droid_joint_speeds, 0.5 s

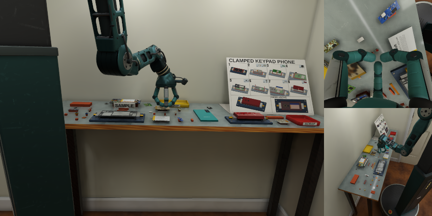R joints -26 4 96 -27 -72 -143, 431 110 42, -4 -9 -100, -98 19 2, 11, tips 0 -14 137, 12 7 136, -12 7 137. Torso joints 723. Base. Camera -186 -543 296, 65 71 -28, 75 -67 3

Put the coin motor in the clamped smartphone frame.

[0.01, 0.00, -0.10, 0.02, 0.11, 0.02, 0.92, 0.000, 0.000, 0.000, 0.000, 0.000, 0.000, 0.000, 0.000, 0.000, 0.000, 0.000, 0.000, 0.000]
